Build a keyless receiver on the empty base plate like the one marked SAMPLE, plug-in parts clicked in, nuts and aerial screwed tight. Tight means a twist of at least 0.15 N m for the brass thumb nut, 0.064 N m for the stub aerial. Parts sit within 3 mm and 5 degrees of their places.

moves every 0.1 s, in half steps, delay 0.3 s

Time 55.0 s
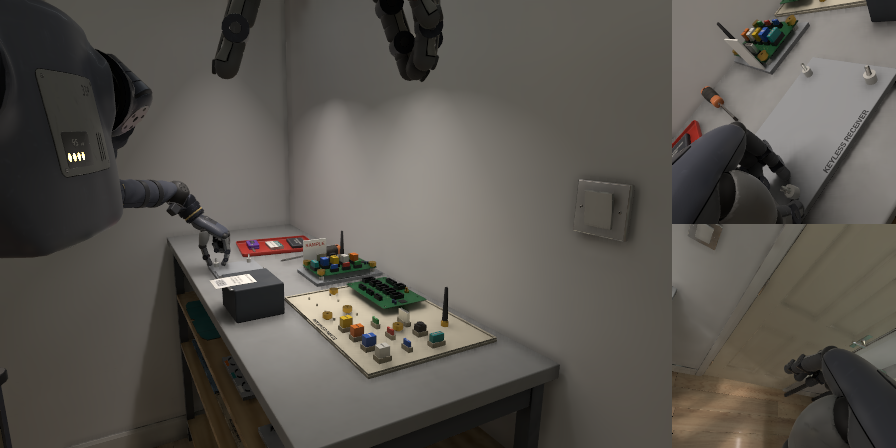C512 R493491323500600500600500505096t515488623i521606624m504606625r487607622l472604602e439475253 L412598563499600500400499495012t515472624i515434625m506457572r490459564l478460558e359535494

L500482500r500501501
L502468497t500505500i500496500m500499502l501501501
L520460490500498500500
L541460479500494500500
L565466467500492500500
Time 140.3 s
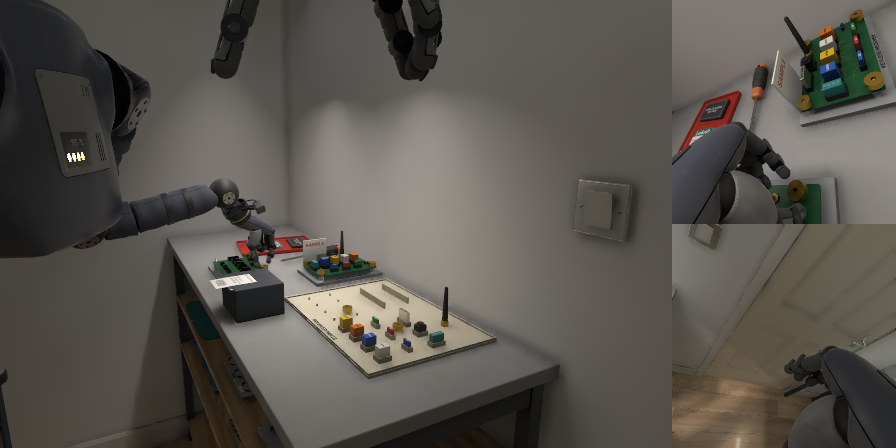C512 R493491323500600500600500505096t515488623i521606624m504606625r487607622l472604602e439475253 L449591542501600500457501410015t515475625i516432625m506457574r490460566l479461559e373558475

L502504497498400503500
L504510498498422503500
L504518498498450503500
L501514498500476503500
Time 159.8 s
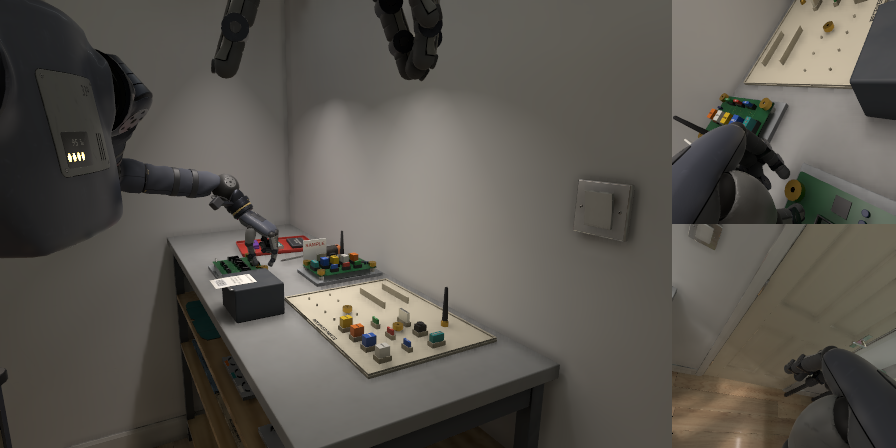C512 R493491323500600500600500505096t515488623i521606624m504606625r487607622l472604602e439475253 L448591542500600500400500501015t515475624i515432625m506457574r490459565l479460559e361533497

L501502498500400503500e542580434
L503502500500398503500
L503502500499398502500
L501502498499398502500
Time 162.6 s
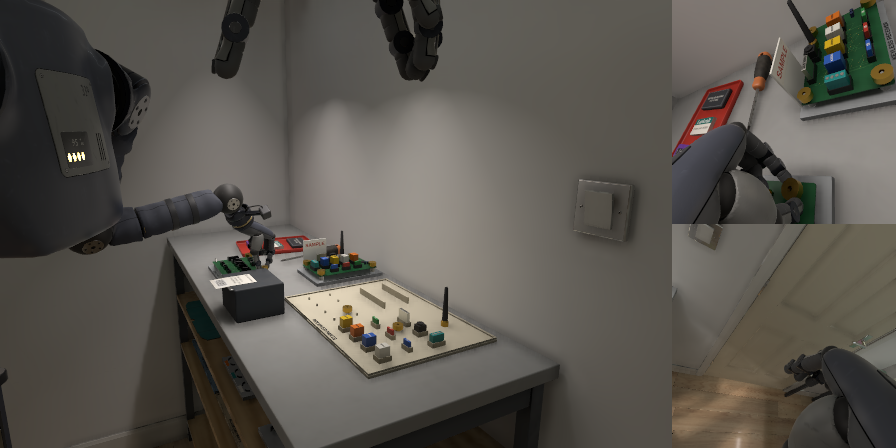C512 R493491323500600500600500505096t515488623i521606624m504606625r487607622l472604602e439475253 L449594542499600500431499428007t515469624i515438625m507456566r490460559l478460553e363547484

L501498496498594499500
L501498496498598499500
L500498497498602499500r499499499
L498500496498608499500
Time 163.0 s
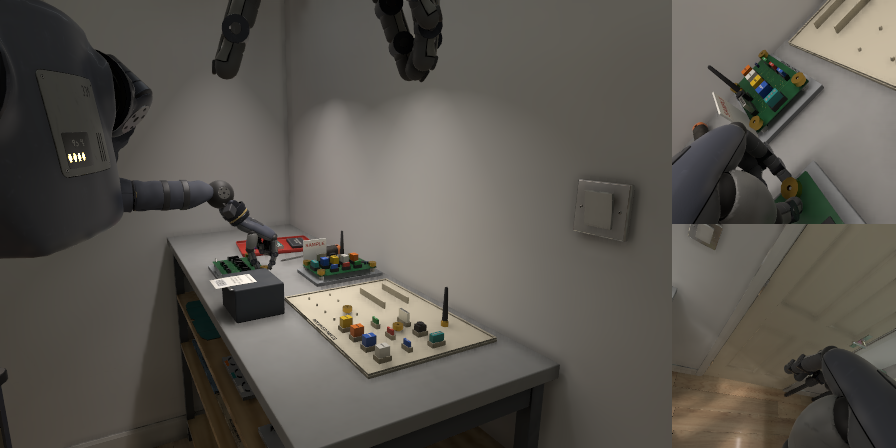C512 R493491323500600500600500505096t515488623i521606624m504606625r487607622l472604602e439475253 L449594542499600500402499483007t515468624i515437625m507456564r490459557l478459552e361535495

L498500496500610500500
L498498496500610500500
L498498496500610500500t504489497i502511496r500499500
L497498498500610500500
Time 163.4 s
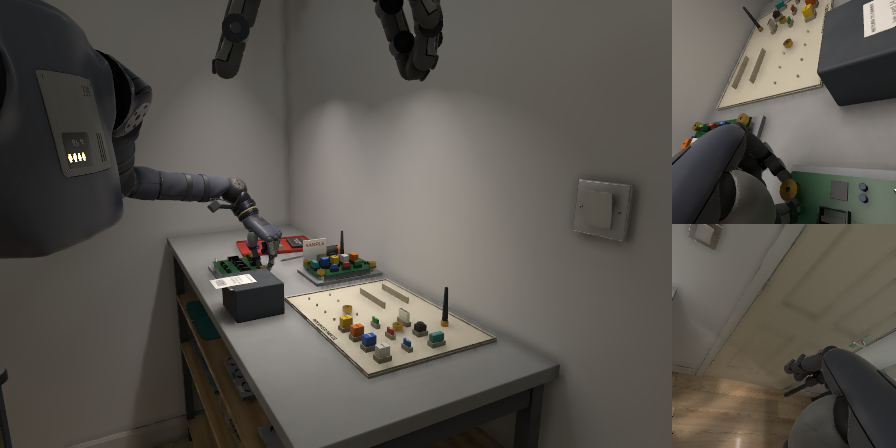C512 R493491323500600500600500505096t515488623i521606624m504606625r487607622l472604602e439475253 L449594542500600500424500565007t513469624i515438625m507455562r490458556l478458551e379529510

L496498499500608500500
L494498498500608500500
L496498499500610500500
L496498499500602503500e538474509
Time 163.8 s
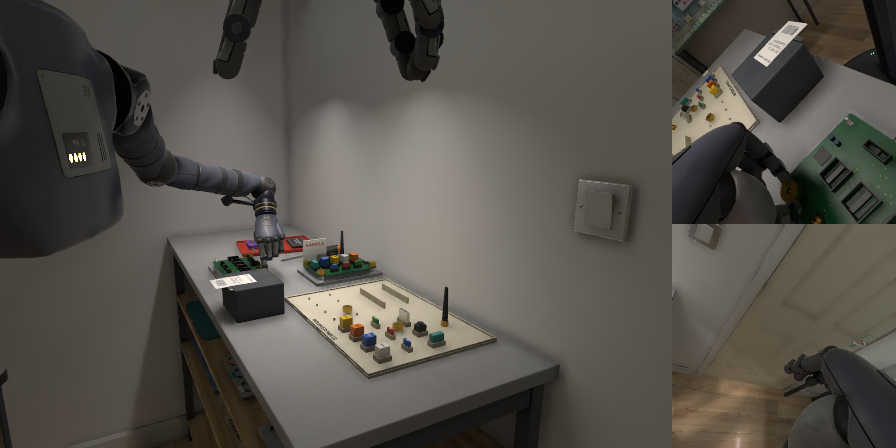C512 R493491323500600500600500505096t515488623i521606624m504606625r487607622l472604602e439475253 L449594541501600500497500600008t514470624i516439625m507455562r490457556l478458551e399523517

L496498499500562503500
L494498501500522500500
hold
hold
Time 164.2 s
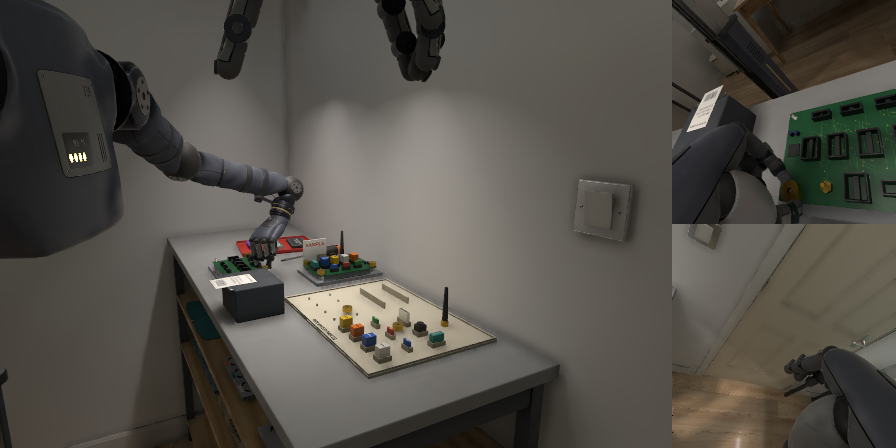C512 R493491323500600500600500505096t515488623i521606624m504606625r487607622l472604602e439475253 L449594541500600500567500574008t514470624i516439625m507455562r490457556l478458551e407520519

L497498500t502490498i501507498
L497496500500496500500t501497499i500502499
L497490500500482500500t500501500i500499500
L498484499500464500500t500502500i500498500
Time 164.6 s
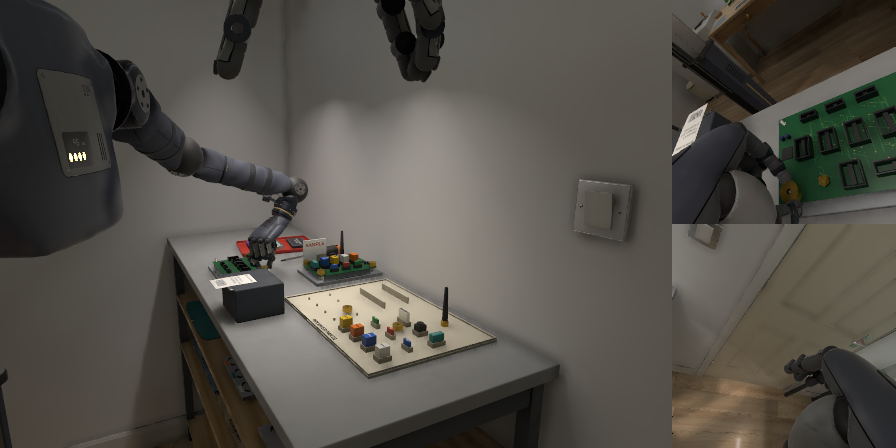C512 R493491323500600500600500505096t515488623i521606624m504606625r487607622l472604602e439475253 L449594541500600500570500571008t514470624i516439625m507455562r490457556l478458551e407520519

L500488497500436500500t500503500i500497500
L500498497500410500500i500496500m500500502r500501502l500501501e465486506
L501502498500400500500i500496500m500503504r500500504l501502505
L502500501500400500500t501501500i500497501m500502508r500501504l500501503
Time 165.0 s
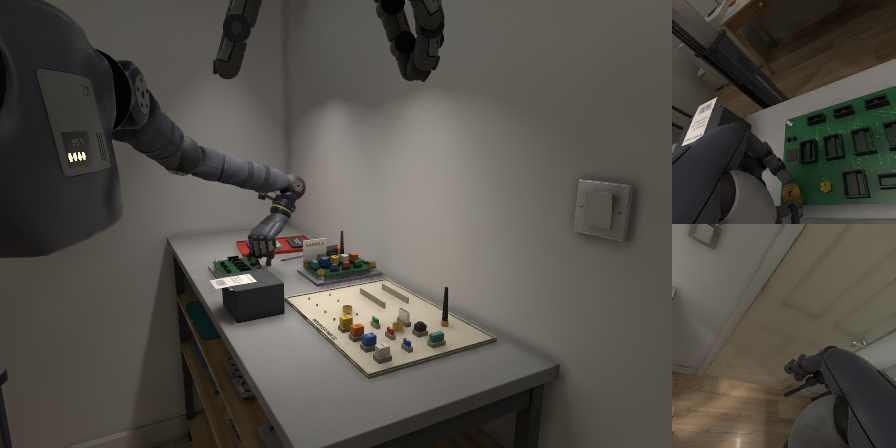C512 R493491323500600500600500505096t515488623i521606624m504606625r487607622l472604602e439475253 L449591541500600500555500584010t514472624i516438625m507455562r490457556l478458551e404518519

L500500500500402500500t501501500m500501507l501502503
L501500498501404498500i500499500m500500506r500503504l501502503
L501500498501402498500m500499504
L499498502500398500500m500500502r500502503
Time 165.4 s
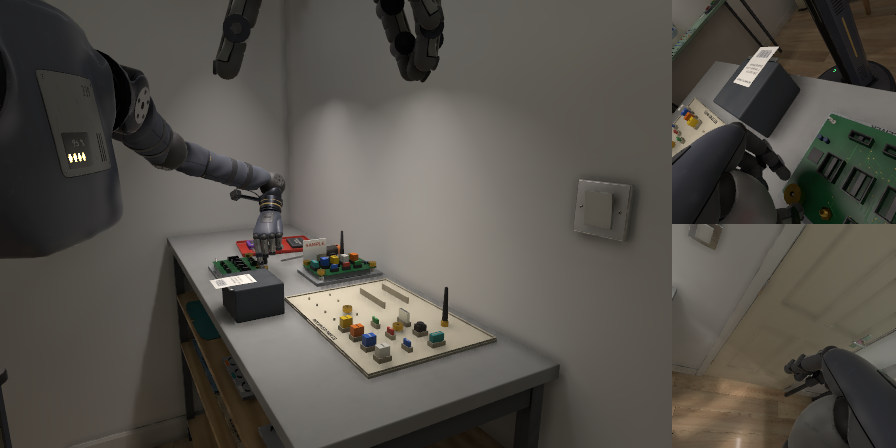C512 R493491323500600500600500505096t515488623i521606624m504606625r487607622l472604602e439475253 L449592541499600500484500599014t514474624i516433625m507457568r490458560l478460555e392515519

L499498502500396500500m499499502r500500502l500500501e406530452
L500500500501398498500l500500501e414546438
L500500500501402498500r500499502e428548436
L500500500501404498500l501499501e446558432
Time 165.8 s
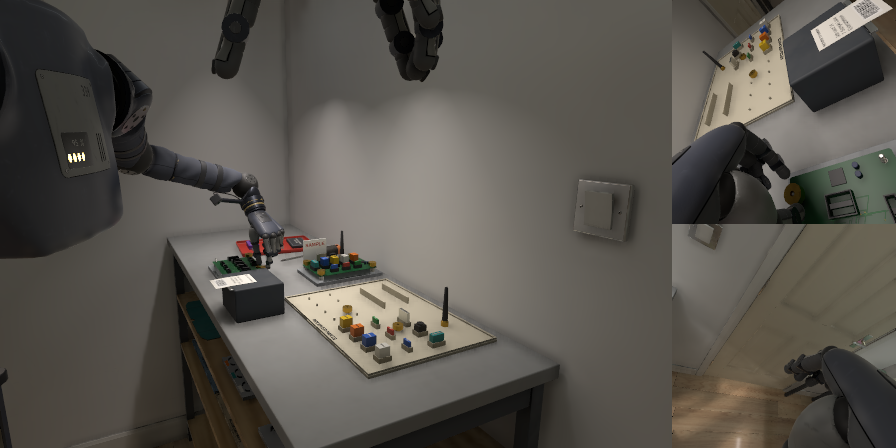C512 R493491323500600500600500505096t515488623i521606624m504606625r487607622l472604602e439475253 L449591541499600500420499560015t515475624i516432625m507457573r490461564l479462558e371520511

L503500500500406500500e470582420
L503500500500406500500l500499501e491586423
L500502500500404500500
L500502500500402500500e528580433
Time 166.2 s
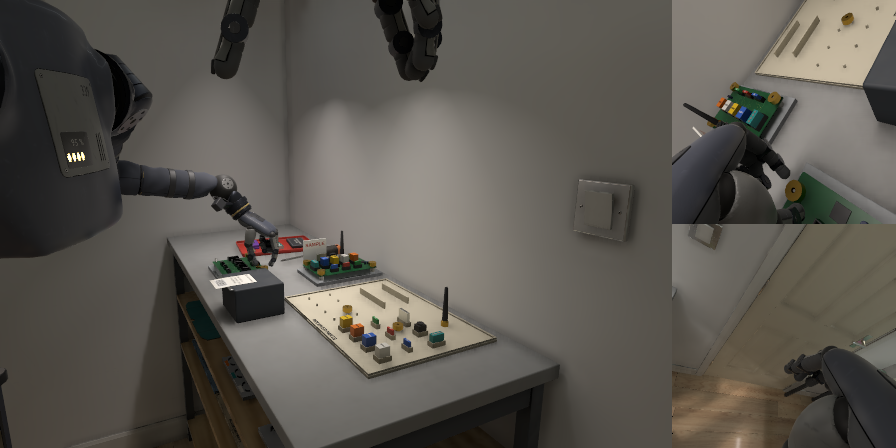C512 R493491323500600500600500505096t515488623i521606624m504606625r487607622l472604602e439475253 L449591542500600500401500490015t515475624i516432625m506456574r490460566l479461559e360534496

L503502500500398500500
L503502500499396502500
L501502498500396503500
L501502498500398503500
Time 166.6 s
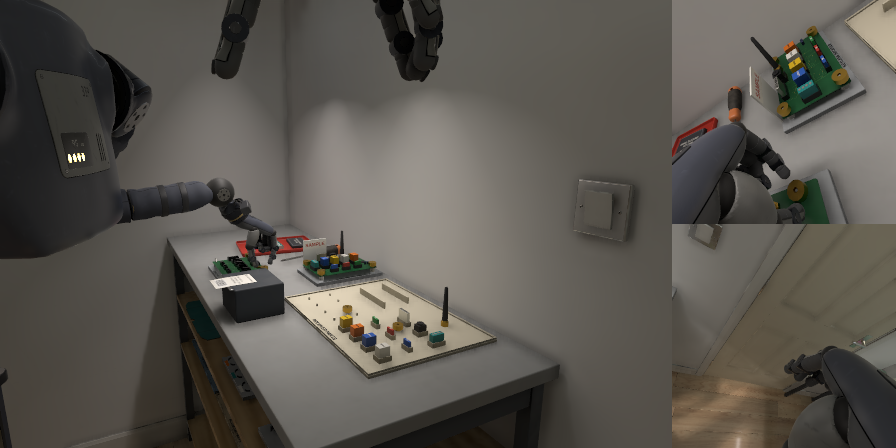C512 R493491323500600500600500505096t515488623i521606624m504606625r487607622l472604602e439475253 L449591542501600500433500426015t515475624i516432625m506456574r490460566l478461560e366552481

L501502498499398502500
L501504498498396503500e617528491
L502508497498410503500
L502514497498436503500
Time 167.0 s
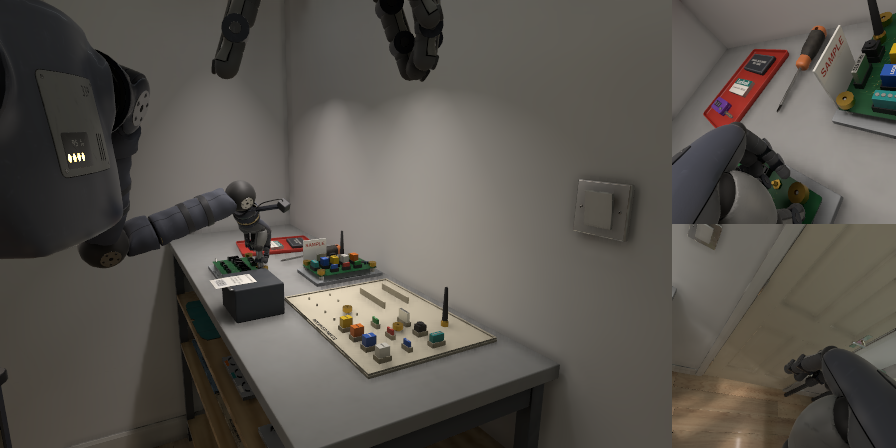C512 R493491323500600500600500505096t515488623i521606624m504606625r487607622l472604602e439475253 L448591542501600501505501400015t515475624i516432625m506456574r490460566l478461560e387565472

L500516497498464503500
L500508497499486502500
L501502498
hold
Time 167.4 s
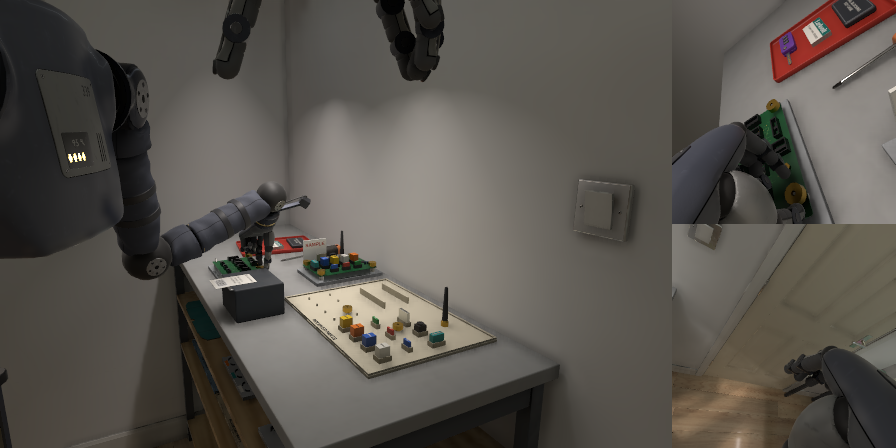C512 R493491323500600500600500505096t515488623i521606624m504606625r487607622l472604602e439475253 L449593542500600500560500420015t515475624i516432625m506456574r490460566l478461560e404567471

Lt500493500i499505500
Lt500489500i500510500
Li500510500
Lt500499499i500499499
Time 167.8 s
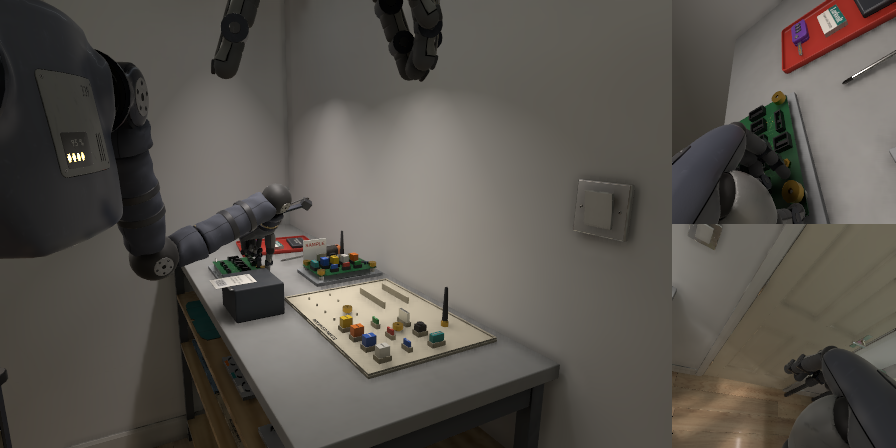C512 R493491323500600500600500505096t515488623i521606624m504606625r487607622l472604602e439475253 L449594542500600500562500422015t515474624i516432625m506456574r490460566l478461560e405567471

Lt501494497i501503498m500500497r500500498l501500498
Lt502489496i502508497r500500497
L499500502500520500500l501500497
L499500502500564500500t501487497i501509498m500500497r500500497
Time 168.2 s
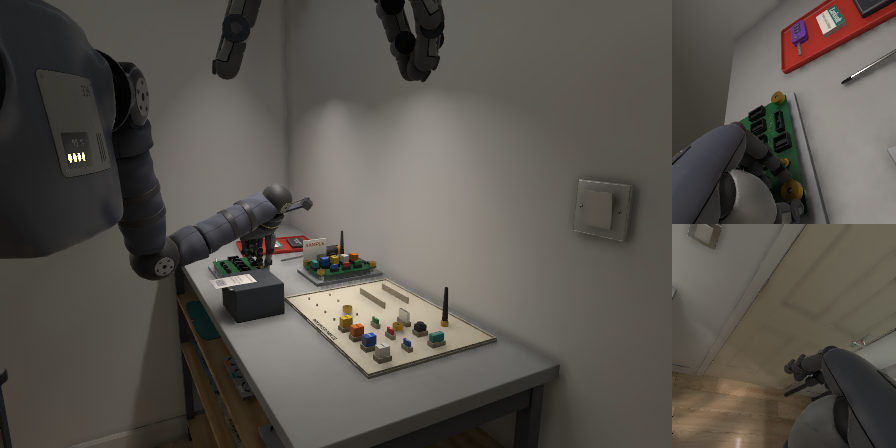C512 R493491323500600500600500505096t515488623i521606624m504606625r487607622l472604602e439475253 L449594542500600500562500422009t515470625i515437626m506456574r490460566l478461560e405567471

L500500503500596500500m500500497r500500497l501500497e387482510
L499500502501608498500i501509497m500500497
L499500502500610497500m500500497r500500497l500500498
L502500501498610499500m500500497l500500498
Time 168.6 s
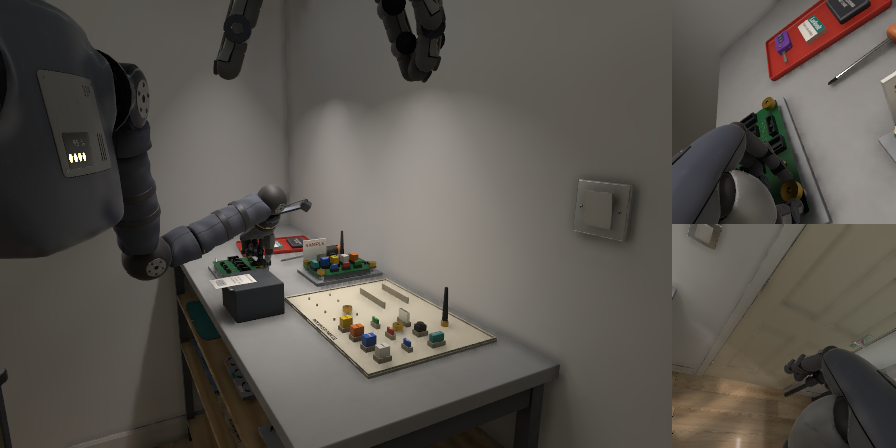C512 R493491323500600500600500505096t515488623i521606624m504606625r487607622l472604602e439475253 L449594542499600500535500406007t515470624i516438625m506456570r490460562l479461556e391565472

L502500501500610500500
L500500500500608497500m500500497r500499497l500499498
L501500498500602497500
L501500498498596499500
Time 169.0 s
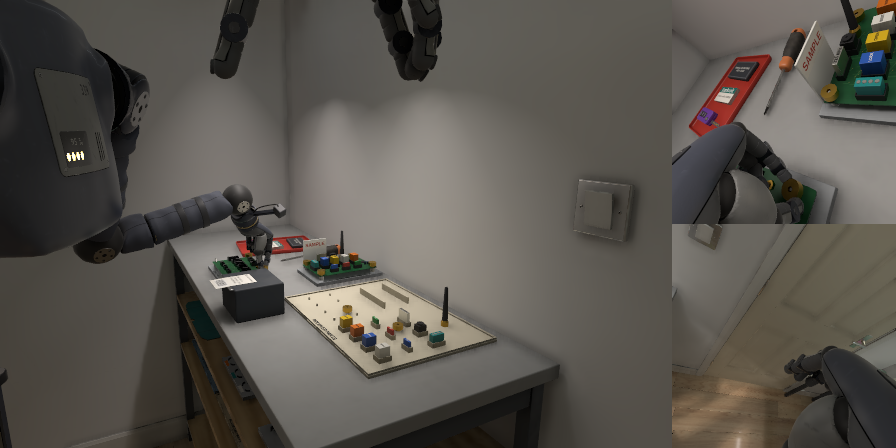C512 R493491323500600500600500505096t515488623i521606624m504606625r487607622l472604602e439475253 L449594542499600500464499407007t516469624i516438625m506456567r490460560l479461554e372557477

L500500500498590499500i502511497m500499498r500499499l500499499
L500500500498588499500e517456550
L500500497498586499500
L500500497498590499500t501490497r499499499l500499500
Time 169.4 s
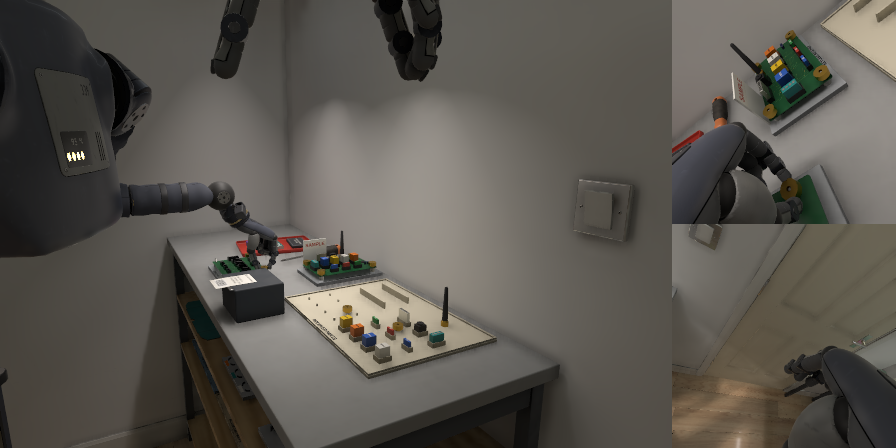C512 R493491323500600500600500505096t515488623i521606624m504606625r487607622l472604602e439475253 L449594542499600500409499459007t515468624i516437625m506456564r490459557l479460552e359537492

L500500497498600499500
L500500497498608499500
L501500496500610500500
L499500494500610500500
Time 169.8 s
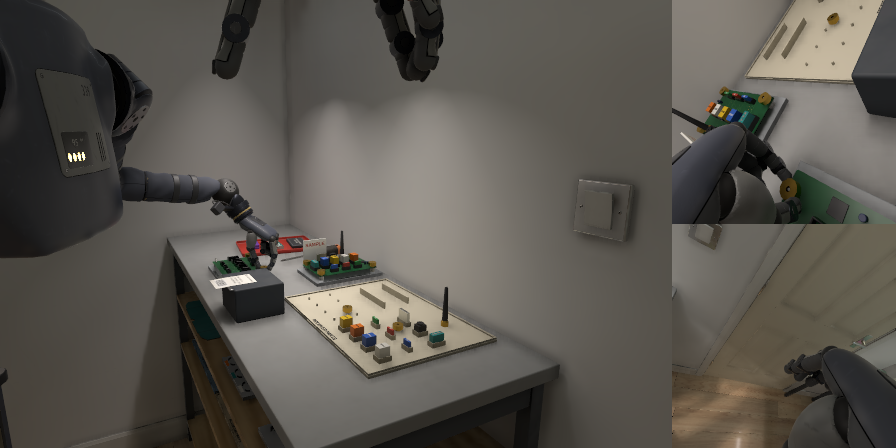C512 R493491323500600500600500505096t515488623i521606624m504606625r487607622l472604602e439475253 L449594542499600500403499524007t514468624i516437625m506455563r490458556l478459551e366530503

L498500496500610500500t504488497i501509497r500499500
L497500498500610500500
L496500499500610500500
L496500499500610500500
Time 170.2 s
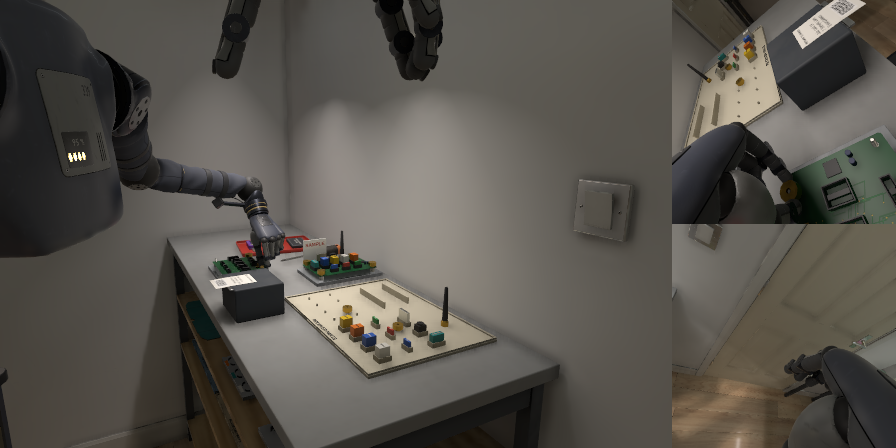C512 R493491323500600500600500505096t515488623i521606624m504606625r487607622l472604602e439475253 L449594541500600500461500592008t514470624i516439625m506455562r490458556l478458551e391524516

L497498498502610501500e550486507
L496498499500592503500e531478509
L496500499499550502500
Lt499489497i501508498
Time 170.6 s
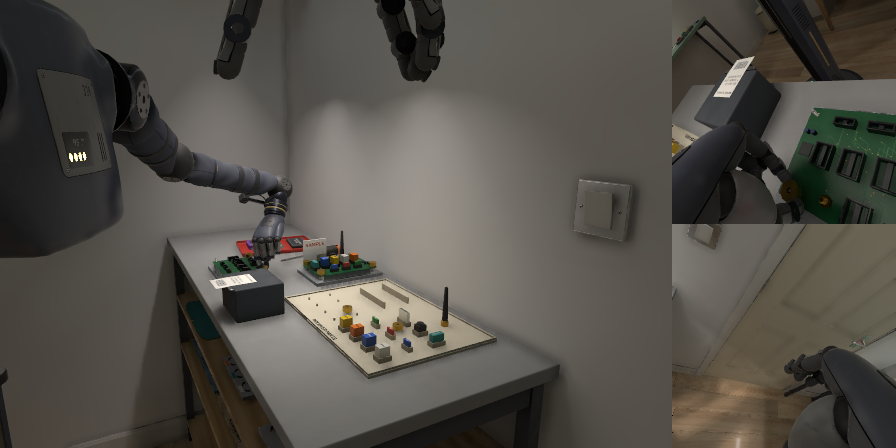C512 R493491323500600500600500505096t515488623i521606624m504606625r487607622l472604602e439475253 L449594541501600500543500590008t516470624i516438625m506455562r490457556l478458551e406521518

Lt499488497
Lt499487496i501508498
Lt500492498i501505499
L498500496t500499500i500501500
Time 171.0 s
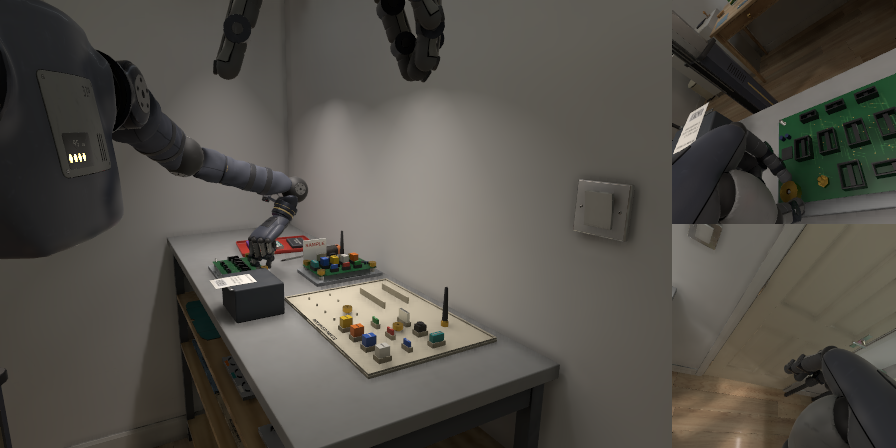C512 R493491323500600500600500505096t515488623i521606624m504606625r487607622l472604602e439475253 L449594542500600500570500572008t517470625i516439624m506455562r490457556l478458551e407520519

L498496496t501501500i500499500
L500486497t501502500i500497500
L498482499501484498500t500502500i500496500e493474510
L500490500501446498500t500503500e486474509
L500498500500414500500t499503499i499496500m500501505r500502503l501502503e475492503
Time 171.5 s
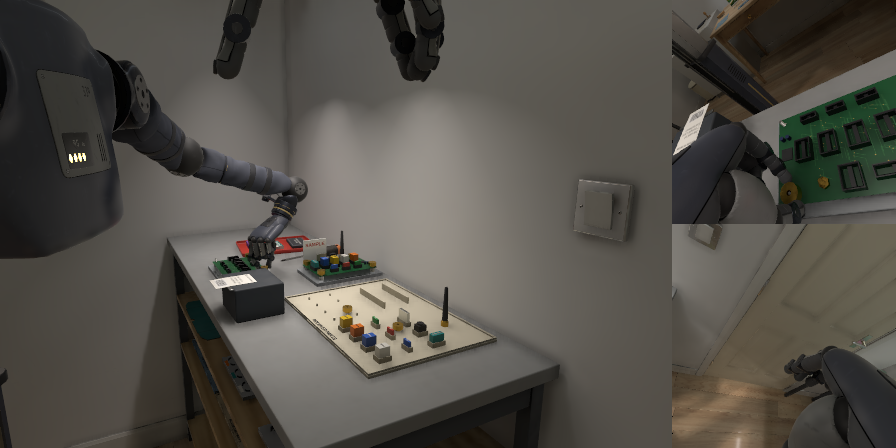C512 R493491323500600500600500505096t515488623i521606624m504606625r487607622l472604602e439475253 L448593541500600500569501572011t517473625i516438625m506455562r490457556l478458551e407519519

L500502500500406500500m500502507r500503504l500501503
L500500500500410500500t499501500i500497501m500501508r500502506l501502505
L500500500500414500500i500498500l500501503
L501500498501416498500i500499500m500500505
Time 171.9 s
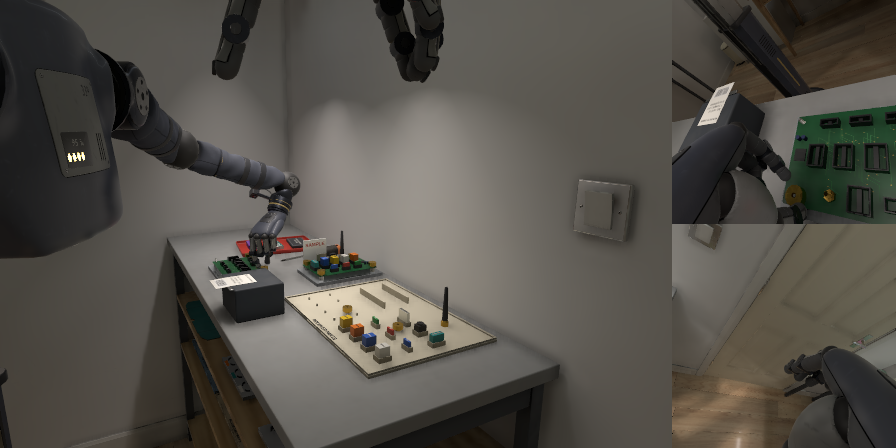C512 R493491323500600500600500505096t515488623i521606624m504606625r487607622l472604602e439475253 L448591541500600500530500595016t516475624i515433625m506456565r490458558l478459553e401515520

L500500497501414498500m500500502r500500502l500500502
L497500500500404500500m500500502r500500502
L496500502500396500500r500500502e397540454
L496498502500392500500r500500502l501500501e398562436
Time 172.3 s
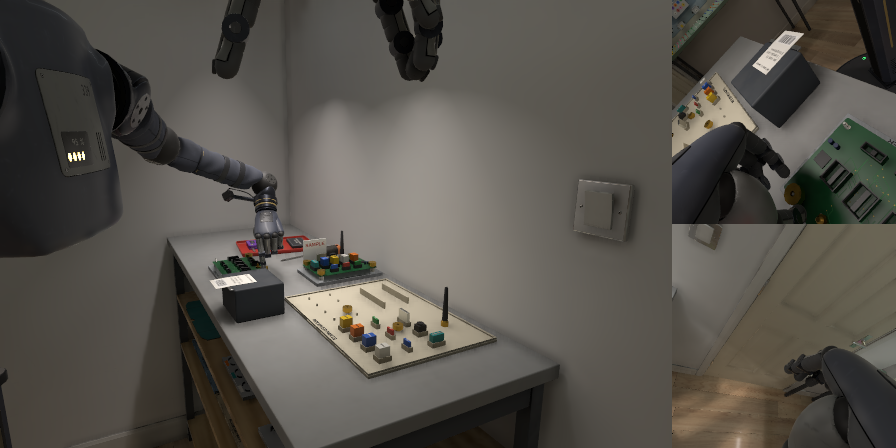C512 R493491323500600500600500505096t515488623i521606624m504606625r487607622l472604602e439475253 L449591541500600501465499594018t516476625i515430625m506457573r490460563l478460556e387513519

L499498502501392498500l501500501e410570424
L501498498501396498500e430560427
L502500497500402500500l500501501e452566424
L501500498500406500500e478588416
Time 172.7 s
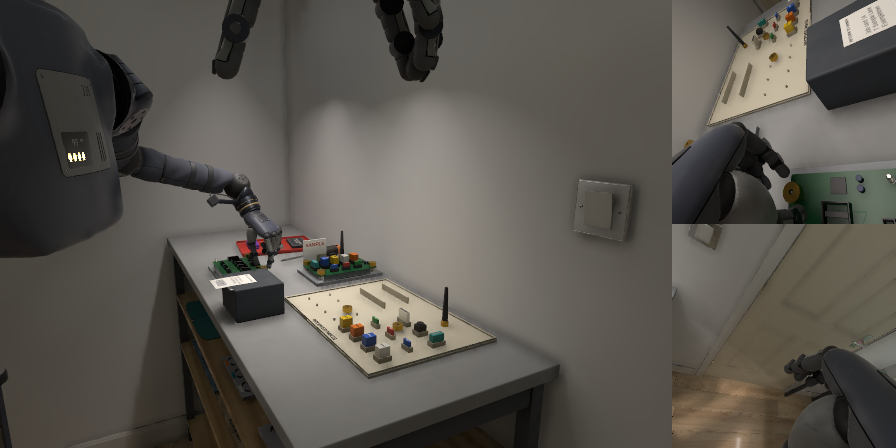C512 R493491323500600500600500505096t515488623i521606624m504606625r487607622l472604602e439475253 L448591541499600500414499550018t516476625i515430625m506457573r490460565l478460558e370521511

L503502500500406500500e499588419
L502502501500404500500
L500502500500398500500e539582432
L501502498502392501500
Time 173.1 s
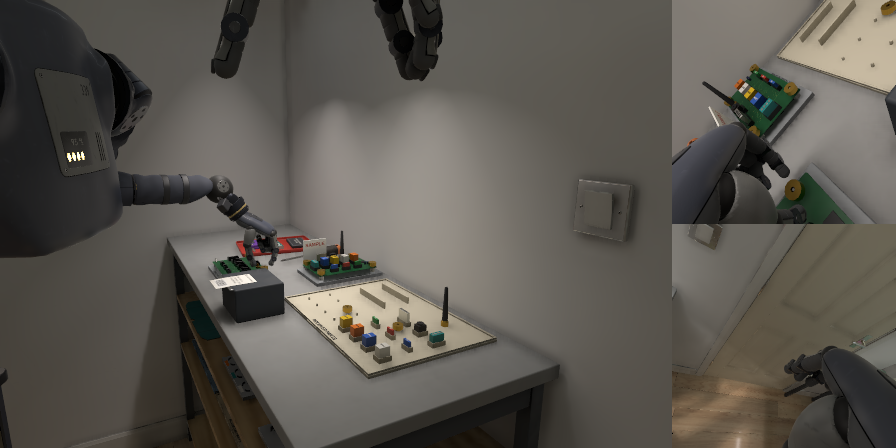C512 R493491323500600500600500505096t515488623i521606624m504606625r487607622l472604602e439475253 L448591541500600500403500477018t516476625i515430625m506457573r490460566l478461559e360537493

L503502500500390503500
L506496495499408502500i500499500
L516484482
L531478466500496503500
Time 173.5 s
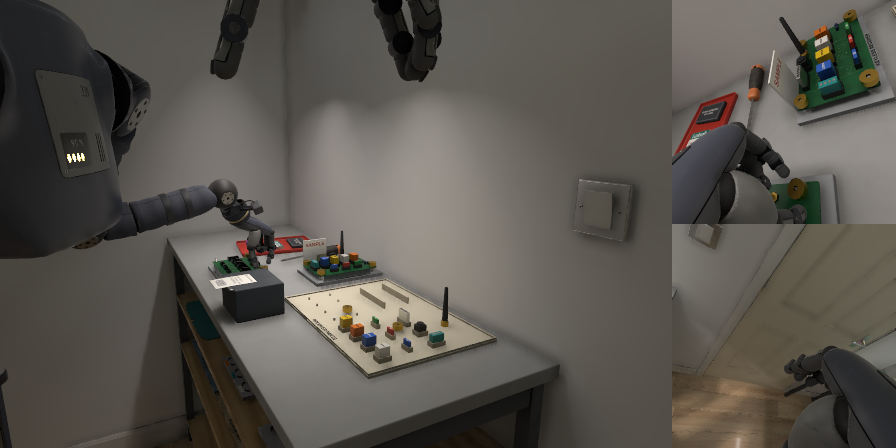C512 R493491323500600500600500505096t515488623i521606624m504606625r487607622l472604602e439475253 L448591541501600500455501411018t516476625i515430625m506457573r490460566l478461560e373559475

L549482445500514503500t499501500m500500501
L566486429499520502500
L574492423499524502500
L575496421499524502500
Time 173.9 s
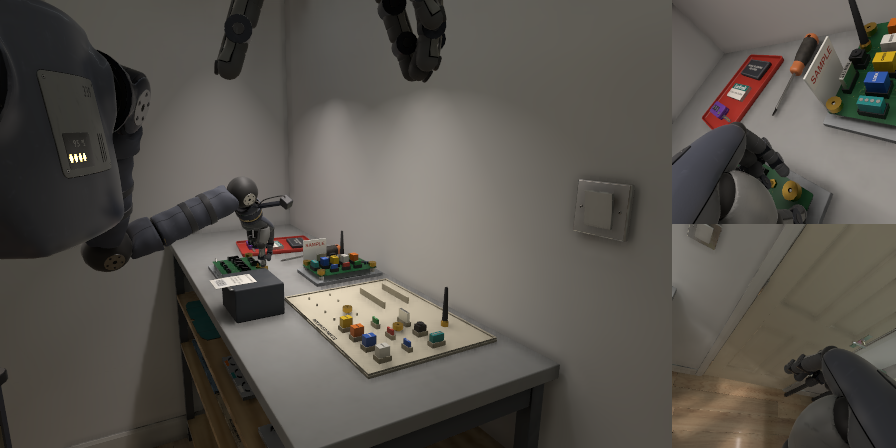C512 R493491323500600500600500505096t515488623i521606624m504606625r487607622l472604602e439475253 L453587536501600501481501402018t516476625i516429625m506457574r490460566l478461560e382563473

L572498422499524502500e534506498
L569498422500522500500e536506499
L570500425498522499500
L571502423498522499500
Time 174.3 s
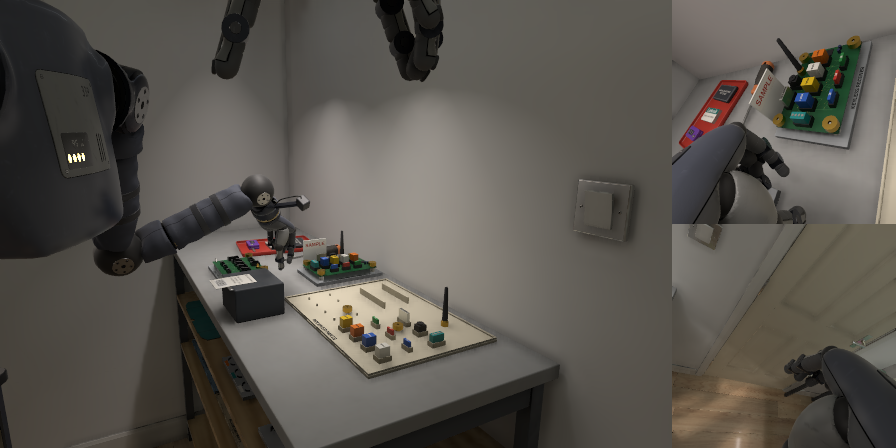C512 R493491323500600500600500505096t515488623i521606624m504606625r487607622l472604602e439475253 L468586521500600500467500406019t515477625i516429625m506457574r490460566l478461560e388565472

L571504423500524500500
L571506423500524500500
L571508423498522499500
L565510431498520499500
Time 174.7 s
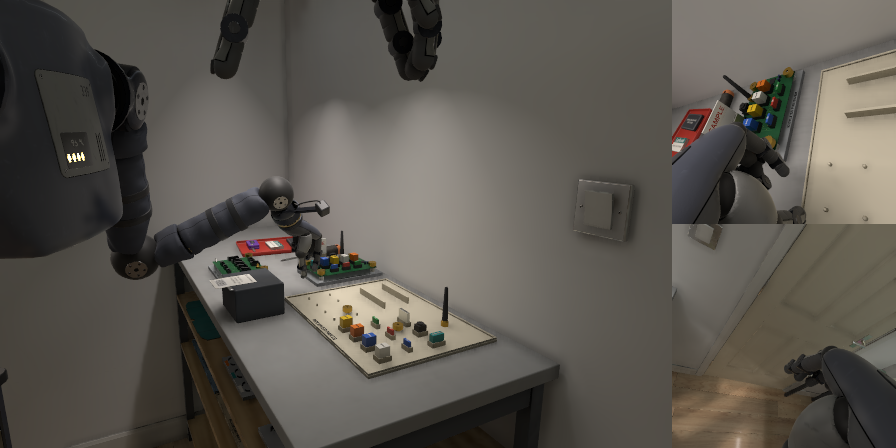C512 R493491323500600500600500505096t515488623i521606624m504606625r487607622l472604602e439475253 L483586505500600500451500413019t515477625i516429625m506457574r490460566l478461560e397567471

L551514446498516499500
L532516464498510499500
L515510484500506500500
L502502497500502500500
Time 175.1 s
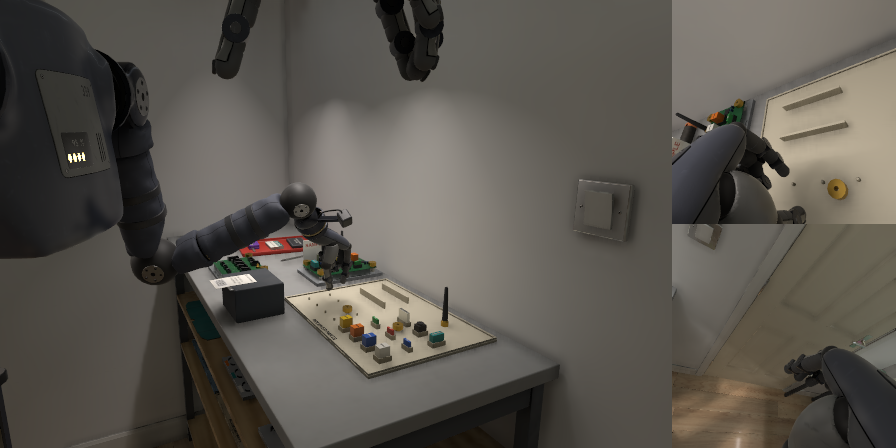C512 R493491323500600500600500505096t515488623i521606624m504606625r487607622l472604602e439475253 L500588487500600500436500423019t515477625i516429625m506457574r490460566l478461560e410568466

hold
hold
hold
L498514499
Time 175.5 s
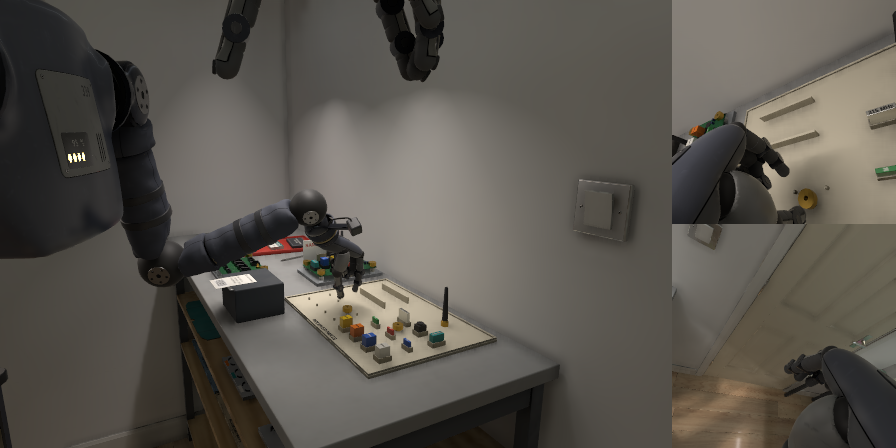C512 R493491323500600500600500505096t515488623i521606624m504606625r487607622l472604602e439475253 L503590484500600500433500425019t515477625i516429625m506457574r490460566l478461560e411569466

L498528499
L498534499
L500534500
L500528500
